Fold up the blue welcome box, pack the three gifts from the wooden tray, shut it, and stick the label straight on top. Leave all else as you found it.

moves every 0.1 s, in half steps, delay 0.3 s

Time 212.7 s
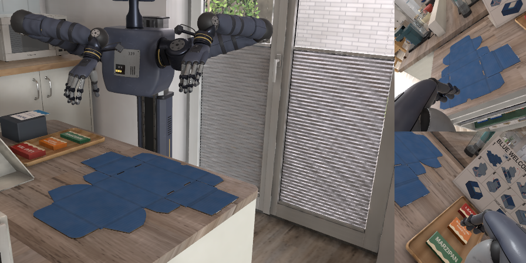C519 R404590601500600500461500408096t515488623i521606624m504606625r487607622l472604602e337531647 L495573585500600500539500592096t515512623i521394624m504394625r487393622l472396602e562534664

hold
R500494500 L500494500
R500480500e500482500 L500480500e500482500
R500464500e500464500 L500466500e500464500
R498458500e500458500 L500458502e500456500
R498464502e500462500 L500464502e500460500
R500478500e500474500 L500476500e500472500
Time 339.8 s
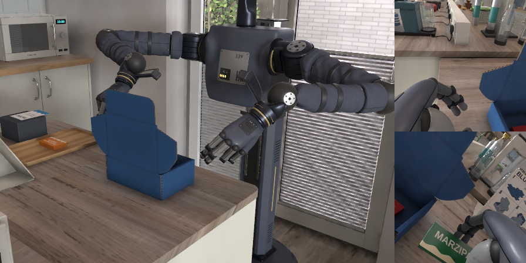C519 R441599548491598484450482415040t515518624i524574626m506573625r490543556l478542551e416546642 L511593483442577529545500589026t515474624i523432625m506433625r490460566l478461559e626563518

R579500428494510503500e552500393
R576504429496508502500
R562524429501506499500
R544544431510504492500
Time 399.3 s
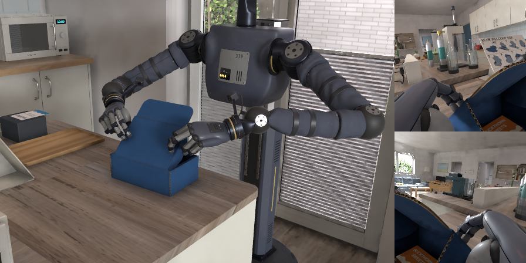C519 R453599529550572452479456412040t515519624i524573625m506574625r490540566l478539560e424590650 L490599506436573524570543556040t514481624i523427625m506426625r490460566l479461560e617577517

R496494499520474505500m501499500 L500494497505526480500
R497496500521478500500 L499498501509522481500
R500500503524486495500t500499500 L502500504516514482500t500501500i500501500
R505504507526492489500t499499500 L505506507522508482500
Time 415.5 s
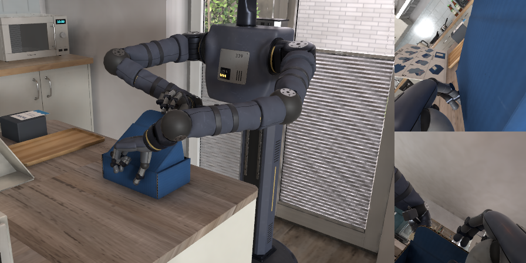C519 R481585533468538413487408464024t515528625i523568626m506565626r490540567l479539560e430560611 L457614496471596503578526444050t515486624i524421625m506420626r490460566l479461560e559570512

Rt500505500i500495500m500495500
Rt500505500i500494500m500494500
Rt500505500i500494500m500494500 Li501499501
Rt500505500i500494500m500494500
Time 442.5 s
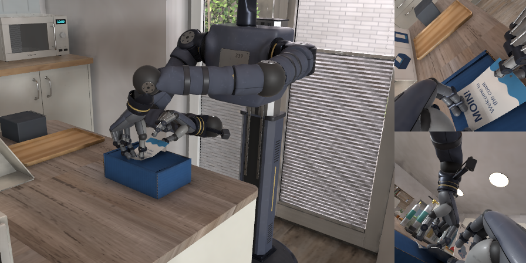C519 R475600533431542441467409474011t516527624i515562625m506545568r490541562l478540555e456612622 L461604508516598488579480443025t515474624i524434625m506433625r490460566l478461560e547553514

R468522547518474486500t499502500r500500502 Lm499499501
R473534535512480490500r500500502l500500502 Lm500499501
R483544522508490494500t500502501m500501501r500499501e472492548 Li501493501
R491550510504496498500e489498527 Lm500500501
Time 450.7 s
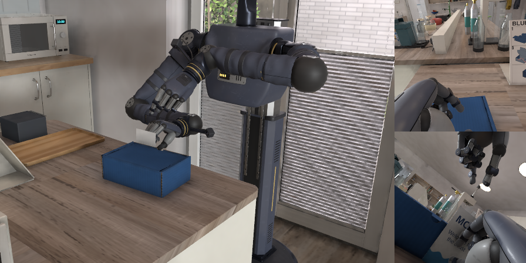C519 R467615544450557435465418455007t515531625i515562626m507544574r490540566l479539560e442611644 L471581536444582507528510596015t515475624i516433625m506457574r490460566l479461560e569547507

R493504505 L493506505497500497500t500502501i500498501m500500501r500500501
R481510509 L484518512494498492500t500504501i499494501m500500501
R471516514 L478528515491498486500i499498501
R467518516 L475530515489498485500
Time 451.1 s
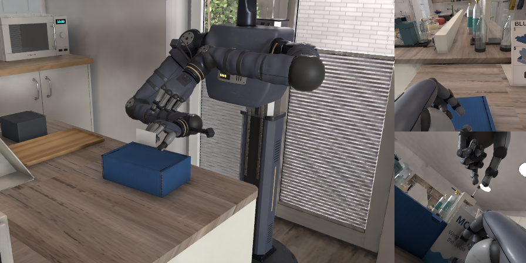C519 R467615544450557435465418455007t515531625i515562626m507544574r490540566l479539560e441610644 L471581535444582507527510596010t515471624i516436624m506457573r490460565l479461559e568547507

R476514511 L475530515489496485500
R490506505 L478530515489496485500
L484524512492498488500
Le482494508
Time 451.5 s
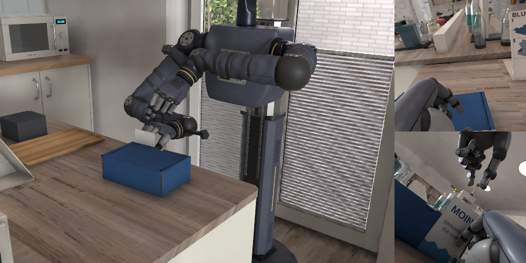C519 R461619547449557435465418455007t515531625i515562626m507544574r490540566l479539560e439609650 L467587538452588501527514595014t515474624i515433626m506457574r490460566l479461560e557547510

Re496496496
hold
L500498500
hold
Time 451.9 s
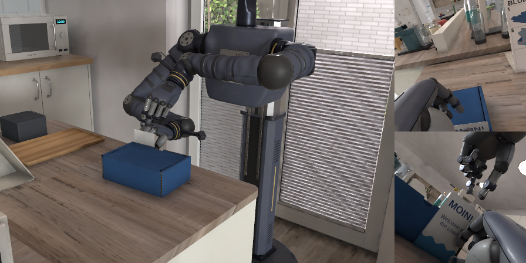C519 R460619547450557435465418455007t515531625i515562626m507544574r490540566l479539560e438609650 L464591540458591496527516595014t515474624i515433626m506457574r490460566l479461560e551547512

hold
L496512496
L494526492
L497532494
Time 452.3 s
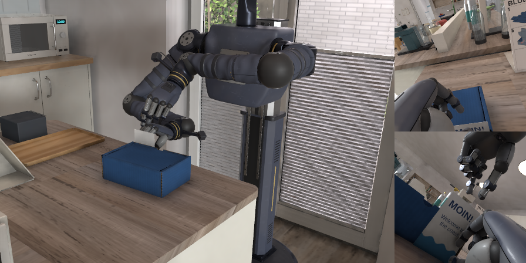C519 R460619547450557435465418455007t515531625i515562626m507544574r490540566l479539560e438608650 L464591540458591496527516595014t515474624i515433626m506457574r490460566l479461560e551547512

L499530499
L500526500
L500524500
L500516500
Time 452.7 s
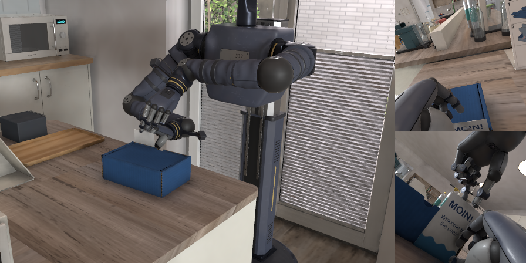C519 R460619547450557435465418455007t515531625i515562626m507544574r490540566l479539560e438608650 L463597539458591496527516595014t515474624i515433626m506457574r490460566l479461560e551550512

hold
hold
Lt500496500i501505500
Lt500495500i501506500
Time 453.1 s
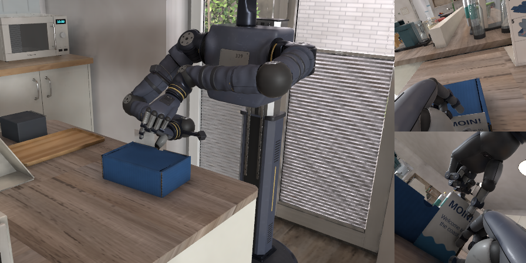C519 R460619547450557435465418455007t515531625i515562626m507544574r490540566l479539560e438608650 L463601539458591496527516595014t515474624i515433626m506457574r490460566l479461560e551553513

Li501506500
Lt500496500i500506500
Lt500497500i500506500
Lt499496500i500506500
Lt500496500i501506500
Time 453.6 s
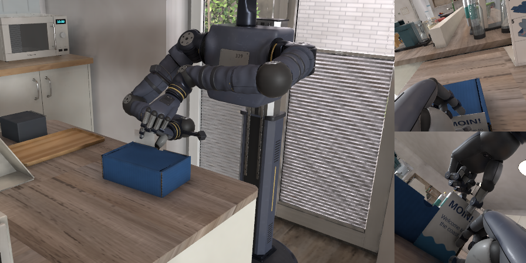C519 R460619547450557435465418455007t515531625i515562626m507544574r490540566l479539560e438608650 L463600539458591496527516595007t515469624i516439626m506457574r490460566l479461560e551553513

Lt500496500i501506499
Lt500496500
Lt500496500
Lt500496500i500501500
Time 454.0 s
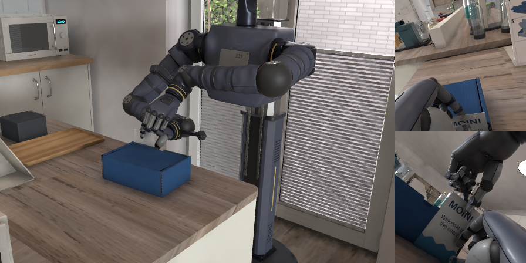C519 R460619547450557435465418455007t515531625i515562626m507544574r490540566l479539560e438608650 L463600539458591496527516595000t515465624i516446626m506457574r490460566l479461560e551553513

Lt500497499i500503499
Lt501491496i502510496m500500498r500499498l500500498
Lt502485494i503516493m500500497r500500497
Lt502484494m500500497r500500497l501500497
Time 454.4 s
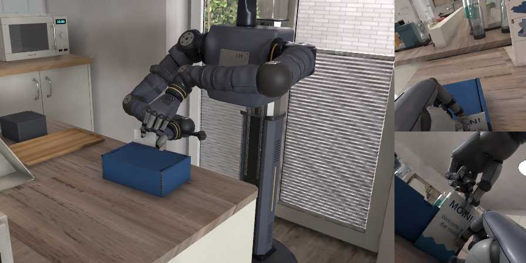C519 R460619547450557435465418455007t515531625i515562626m507544574r490540566l479539560e438608650 L463600539458591496527516595000t515462625i517448626m506457574r490460566l479461560e551552513

R502498504500498500500 L501498501m500500497r500500497
R508490521500492500500 L504488504m500500497r500500497l501499498
R512478538501486499500 L507474507i502515493m500500497r500500497l500500498
R512466541504486496500e486484528 L507458504507500495500m500500497r500500497l500500498e504470498
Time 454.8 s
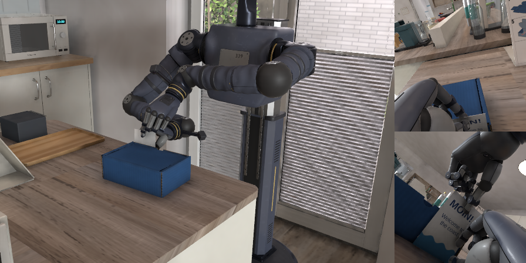C519 R460619547450557435465418455007t515531625i515562626m507544574r490540566l479539560e438608650 L463600539458591496527516595000t515460624i518450625m506457571r490460563l479461557e551553513

R511456532510488492500e474470522 L506448497514500491500m500500497l500500498
R510446522517494491500e475466501 L504448487521500486500m500500497r500499497l500499498
R506442511522498488500e481470480 L502454477525500485500
R503446497526500483500e484476461 L499464469529500483500m500499498l500499498
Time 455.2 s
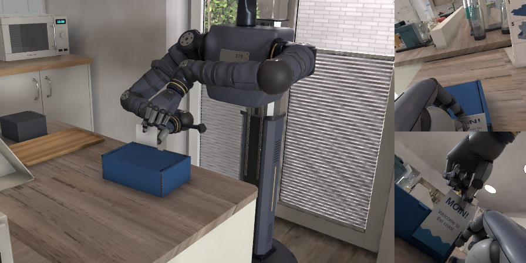C519 R463614554457560433468420450007t515531625i515562626m507544574r490540566l479539560e433604657 L465594540460592499527513595000t515460624i517450625m506457567r490460559l479460554e552547512

R499450486530500482500i500499500e486474444 L494472465532500480500
R497454476532500480500e488470433 L493476461532500480500i503514494m500499498r499499499l500499499
R497460473530500482500e491468432 L493480461532500480500
R499476483519500488500 L492488458532500480500
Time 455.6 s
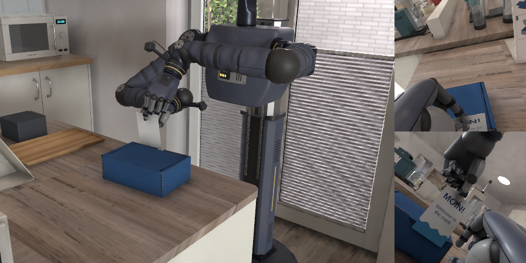C519 R464602556465575443461433436007t515531625i515562626m507544574r490540566l479539560e429598649 L465585535471594517527491596000t515460624i517450625m506456564r491459557l478459552e556543511

L491494459532500480500r500498499
R500498500 L491500459532500480500
L488502459532500480500
L490506458532500480500
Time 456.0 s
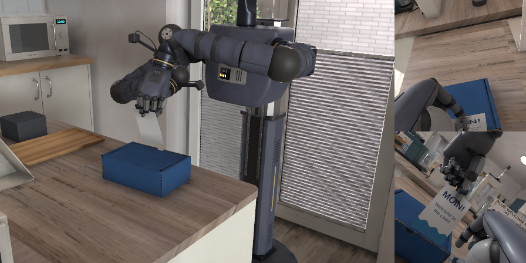C519 R464596552474587458455450426006t515531625i515562626m507544574r490540566l479539560e428593640 L464581527485590540523464590000t515460624i517450625m506455562r490458556l478458551e554543512

L491506459529500483500
L496504475518498489500
hold
hold
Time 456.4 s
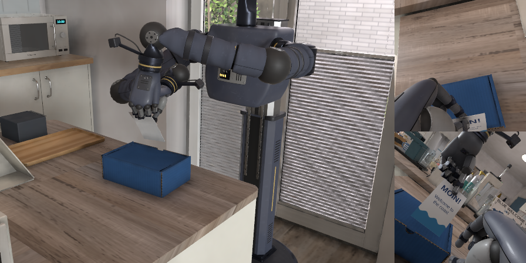C519 R464596552474587457455450426006t515531625i515561626m507544574r490540566l479539560e428593640 L462581519498579561517440578000t515460624i517450625m506455562r490457556l478458551e546544515

R501500501
hold
hold
L499500499
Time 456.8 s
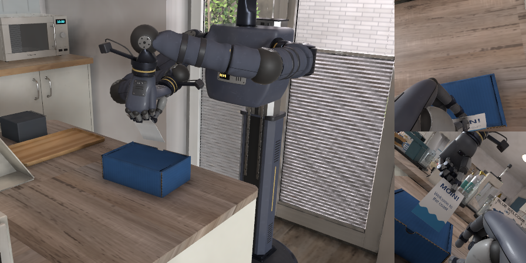C519 R464596552474587457455450426006t515531625i515561626m507544574r490540566l479539560e428593640 L462582517500576565514435575000t515460624i517450625m506455562r490457556l478458551e545545516

R500500500
hold
hold
L500510500503500503500
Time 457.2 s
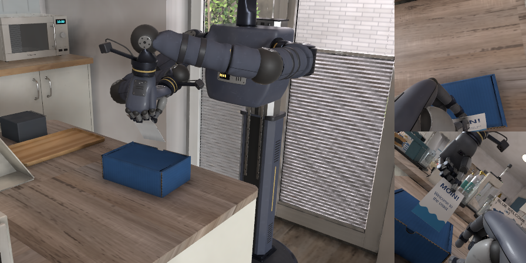C519 R464596552474587457455450426006t515531625i515561626m507544574r490540566l479539560e428593640 L462582517500576565514436575000t515460624i517450625m506455562r490457556l478458551e544545516

L500518500504498504500
L500522497503498506500
L500522497502498504500
L499522499
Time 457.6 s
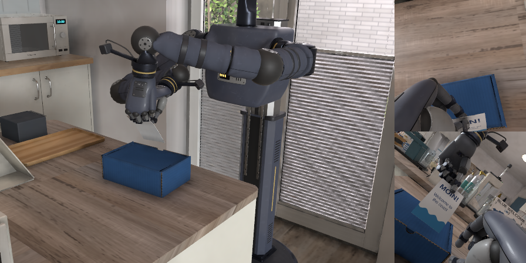C519 R464596552474587457455450426006t515531625i515561626m507544574r490540566l479539560e428593640 L462584517498575566515435574000t515460624i517450625m506455562r490457556l478458551e545546515

L497520497
L494520492
L492520485
L489520482
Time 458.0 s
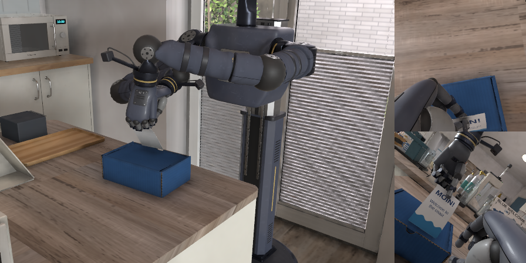C519 R464596552474587457455450426006t515531625i515561626m507544574r490540566l479539560e428593640 L461588517497574567515434574000t515460624i517450625m506455562r490457556l478458551e546549515

L489522482t504486495
L491524486
L492524488
L492524488
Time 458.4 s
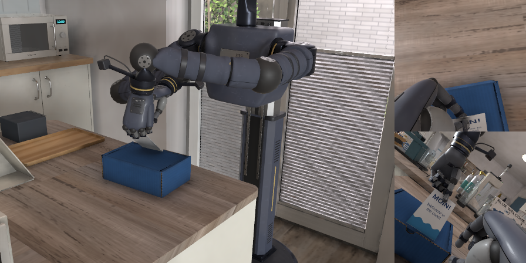C519 R464596552474587457455450426006t515531625i515561626m507544574r490540566l479539560e428593640 L459593513497574567515434574000t515460624i517450625m506455562r490457556l478458551e544551516

L492526488
L495526490
L497524494
L497514497
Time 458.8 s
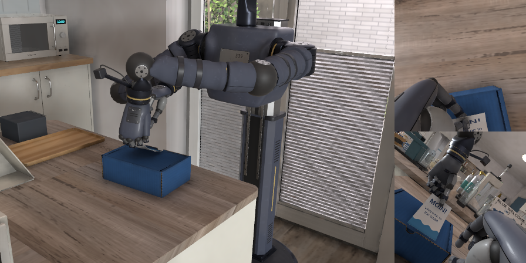C519 R464596552474587457455450426006t515531625i515561626m507544574r490540566l479539560e428593640 L457598510497574567515434574000t515460624i517450625m506455562r490457556l478458551e541553517

hold
hold
hold
hold
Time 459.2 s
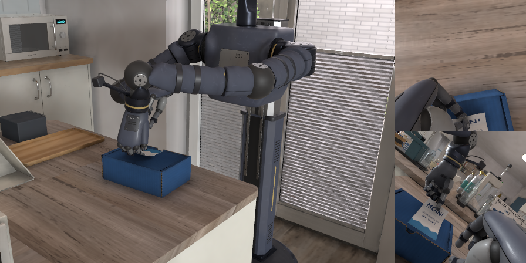C519 R464596552474587457455450426006t515531625i515561626m507544574r490540566l479539560e428593640 L457602509497574567515434574000t515460624i517450625m506455562r490457556l478458551e540555518

hold
hold
hold
R508504483510500495500t500501500 L499498501501502501500
R514506464521500489500
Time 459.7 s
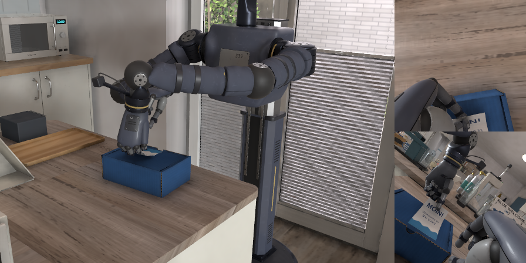C519 R464596552474587457455450426006t515531625i515561626m507544574r490540566l479539560e428593640 L457601509497574567515434574000t515460624i517450625m506455562r490457556l478458551e540555518

R518504454525500485500 L500500500500504500500
R518504454525500485500t500501500i500499500
R518504457523500486500 L500500500500504500500
R517504461521498486500 L499500501500504500500
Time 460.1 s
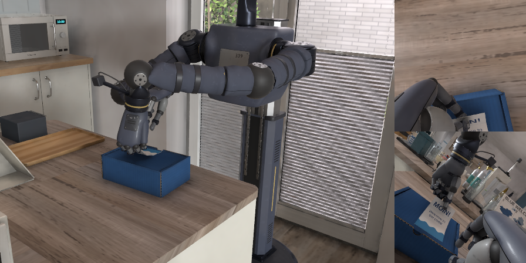C519 R467597546480593468452463421006t515532625i515561626m507544574r490540566l479539560e431593630 L457601510497574567517434573000t515460624i517450625m506455562r490457556l478458551e540555518

R510502477512498492500
R504500493
hold
R500500503499502499500
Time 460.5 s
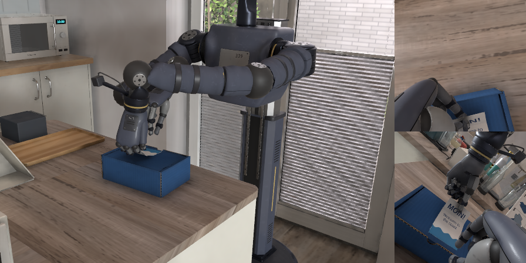C519 R470598539489598483450479416004t515533625i515561626m507544574r490540566l479539560e436591620 L457601510499574567518434573000t516460624i517450625m506455562r490457556l478458551e540555519

hold
R500500500500500500500
R498500496t500502500i500498500
R494504483506500497500t500506498i501494498m500500499r500500499l500500499e501490490
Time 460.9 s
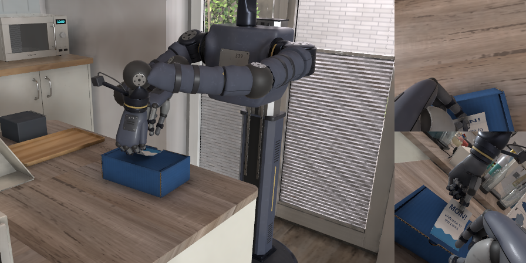C519 R470598539489598482449479417004t515533625i515561626m507544574r490540566l479539560e436591620 L457601510499574567518434573000t516460624i517450625m506455562r490457556l478458551e540555519

R491506468511500494500t500504500i501496500m499500500r500500501l500501500e505486480 L499500501
R488506459512500492500t500504499i501496499r500501500e507484474 L496500502
R488508459514500491500t500500501i500500501r500500501l500500501 L496500502
R487508461514500491500t500503500i500496500
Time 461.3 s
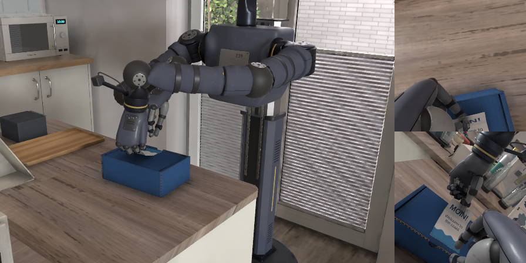C519 R469599536491599487449484416000t515537624i516556625m506544574r490540566l479539559e437589618 L457601510499574567518434573000t516460624i517450625m506455562r490457556l478458551e540555519

R487506464510500492500i500497501
R493504478506500497500t500504500i501495500
R498502493501500499500t500501500i500498499m501500500r500500499
Rt500507498i501492497m501500499r500500498l500500499
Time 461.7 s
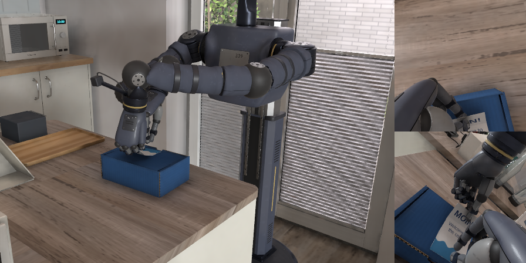C519 R467601527497600496448495415000t515539624i516554626m506544574r490540567l478539560e439586612 L456601510499574567518434573000t516460624i517450625m506455562r490457556l478458551e539555519

Rt501514495i502486494m500500497r500500497l501500497
Rt500505499i500498500r500500497
Rt500504499i500501500m500500497l501500498
Ri500502501m500500499r500501500
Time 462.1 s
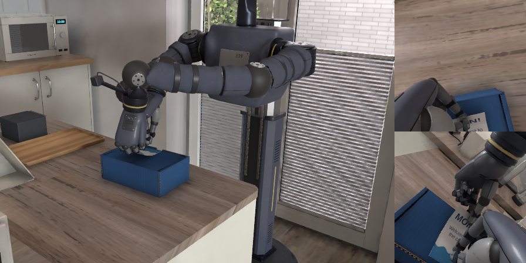C519 R467601526498600497448496415000t515539625i517549625m506544573r490540565l479539559e439586611 L456601510499574567518434573000t516460624i517450625m506455562r490457556l478458551e539555519

Rt500504499i500502500m500500501r500500501l500500501
Rt500505499i501500500m500500503r500500502l500500502
Rt501507498i501497499m500500501r500500501l500500501
Rt500504499i500499500
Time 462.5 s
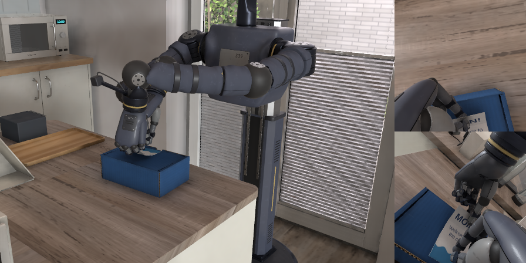C519 R467601526498600497448496415000t515539625i517551626m506544571r490540564l479539557e439586611 L456601510499574567518434573000t516460624i517450625m506455562r490457556l478458551e539555519

Ri499500500
Rm500500501
Rt501506498i501496498m500500499r500500499l500500499
Rt501506498m500500498r500501498l500501498
Rm500500497r500500497
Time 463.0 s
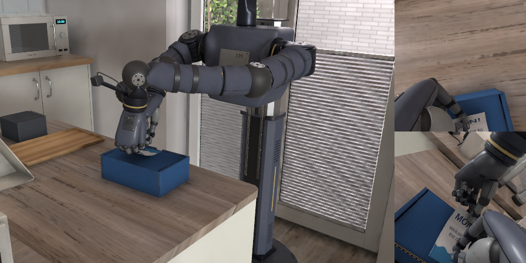C519 R467601526498600497448496415000t514540625i517552626m506544572r490540565l479539558e439586611 L456601510499574567518434573000t516460624i517450625m506455562r490457556l478458551e539555519

R500506503r500501498l500501498
R500516508m500500498r500500498
R499522510
R499522507
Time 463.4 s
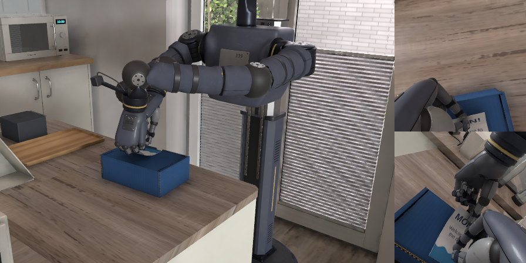C519 R467601526498600497448496415000t514542624i517552625m506544570r490541562l479540556e439586612 L456601510499574567518434573000t516460624i517450625m506455562r490457556l478458551e539555519

R500520503i500496499
R501518501
R501520501t501507498i501493498 Lt501493497i501507497
Rt502514495i502487495m500500499r500501499l501500499 Lt501500500i500501500
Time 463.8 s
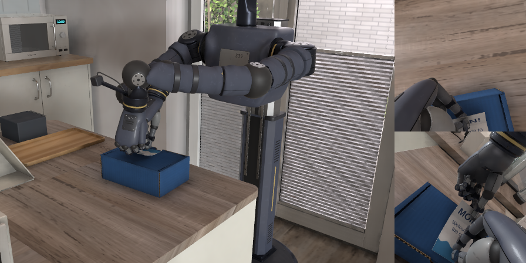C519 R467606528498600497448496415000t514542624i517552625m506544568r490541561l478540555e439589614 L456601510499574567518434573000t516460624i517450625m506455562r490457556l478458551e539555519

Rt503518493i503482493m500500497r500501498l500500498 Lt500502500i500498500
Ri503482492r500500497 Lt500503500i500497500
Rt503518493m500500497r499501497l500501498 Lt500504500i499496500
Rm500501498l500501498 Lt500508500i498489500m500500502r500501502l500501501
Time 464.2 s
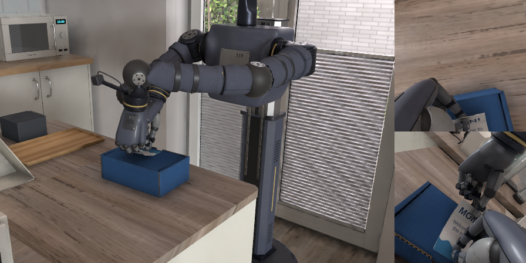C519 R467606528498600495448495415000t514542624i517552626m506544568r490541560l479540555e439589614 L456601510499574567518434573000t515461624i517450625m506455562r490457556l478458551e539555519

Ri503482492m500501498r500501498 Lt500506500i498486500m500501507r500504504l500502504
Rm500501498r500501498l500501499 Lt500504500i498486500m500501505r500501505l500501503
Li499489500m500501507r500501503l501501505
Rt503518493 Lt500501500i499493500m500500505r500499504l501501504
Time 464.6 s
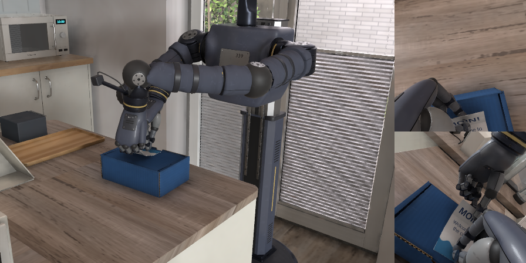C519 R467606528498600495448495415000t513543624i517551625m506544564r490542557l478541552e439589614 L456601510499574567518434573003t515467624i516443625m506455564r490457557l478459552e539555519

Lm500500505l501501504
Ri501482492 Li500498501r500499503l500500502
Li500500501r500500502
Li500502501l500500501
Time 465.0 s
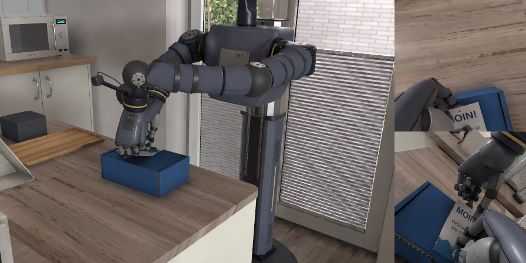C519 R466606528498600495448495415000t514543624i519551626m506545563r490543556l478542551e439589614 L456601511499574567518434573011t515470624i515431625m507457572r490459562l479461558e539555519

Li500505500r500501501
Li500505500r500501501
L497502500
L496504499i500502500
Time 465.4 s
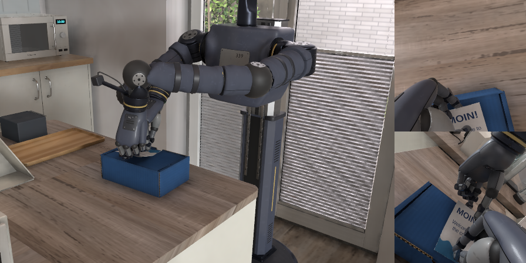C519 R467606528498600495448495415000t512544624i517551625m506545563r490543556l478542551e439589614 L456601510499574567518434573011t515470624i515431626m507457574r490459565l478461559e539555519

hold
hold
hold
L491502489
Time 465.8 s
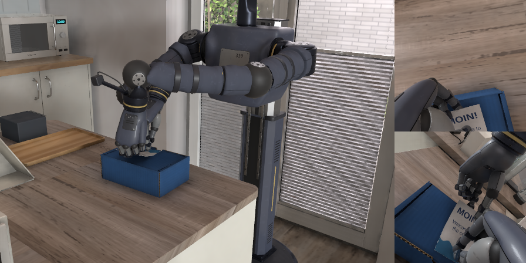C519 R467606528498600495448495415000t512544624i517551625m506545563r490543556l478542551e439589614 L456601510499574567518434573009t515470624i515435626m507457574r490460566l478461560e539555519

L486502479
R497518503 L483500477
L483500480
L488494484
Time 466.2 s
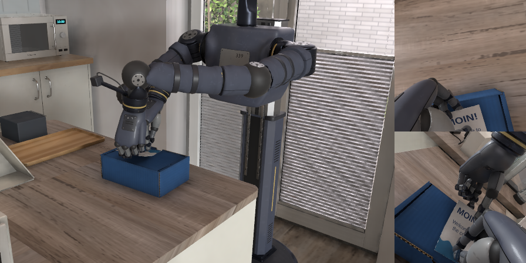C519 R467606528498600495448495415000t512544624i517551625m506545563r490543556l478542551e439589614 L455601509499574567518434573009t515470624i515435626m507457574r490460566l478461560e536554521

L492488490497500500500
L497488500490500505500
L505494510482500511500e559498456
L514500518478500515500
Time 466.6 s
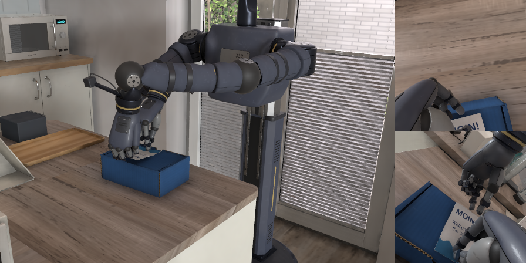C519 R467606528498600495448495415000t512544624i517551625m506545563r490543556l478542551e439589614 L453600505499574567518434573009t515470624i515435626m507457574r490460566l478461560e531552525

L517502520478500515500
L509504514486500509500
L500502506
hold
